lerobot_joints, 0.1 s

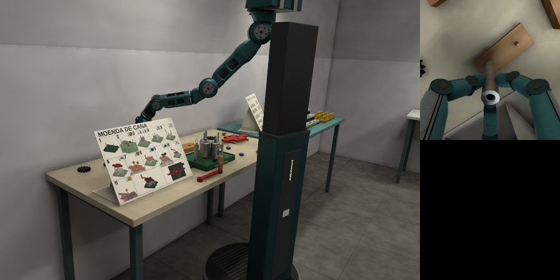R joints -49 35 44 -16 -41 -156, 449 398 97, 0 0 -100, -84 -55 0, 15, tips 0 -15 152, 14 8 151, -14 8 152. Torso joints 839. Base. Camera -955 1130 576, 74 -62 -27, -63 -78 4
{"j1.pos": -49.3, "j2.pos": 35.0, "j3.pos": 43.8, "j4.pos": -15.9, "j5.pos": -41.1, "j6.pos": -155.7, "grip.pos": 10, "thumb_x.pos": 0.0, "thumb_y.pos": -15.3, "thumb_z.pos": 152.1, "index_x.pos": 14.2, "index_y.pos": 8.2, "index_z.pos": 151.5, "middle_x.pos": -13.6, "middle_y.pos": 7.8, "middle_z.pos": 152.0, "t1.pos": 838.5, "forward.pos": 0.0, "left.pos": 0.0, "turn_left.pos": 0.0}

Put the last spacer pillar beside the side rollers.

{"j1.pos": -48.6, "j2.pos": 31.3, "j3.pos": 58.4, "j4.pos": -14.0, "j5.pos": -52.1, "j6.pos": -157.4, "grip.pos": 0, "thumb_x.pos": 0.0, "thumb_y.pos": 6.6, "thumb_z.pos": 139.1, "index_x.pos": -10.8, "index_y.pos": -6.8, "index_z.pos": 133.5, "middle_x.pos": 12.4, "middle_y.pos": -8.2, "middle_z.pos": 133.0, "t1.pos": 838.6, "forward.pos": 0.0, "left.pos": 0.0, "turn_left.pos": 0.0}
